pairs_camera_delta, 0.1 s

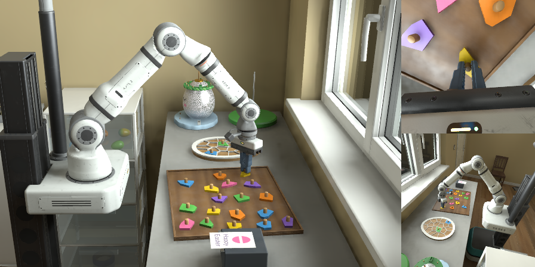R 163 127 1874, -1 94 35, -71 -25 66, 11. Camera 809, 0 -94 -35

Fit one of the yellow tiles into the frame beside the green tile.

position x=+0 y=-4 z=-1 grip=-11
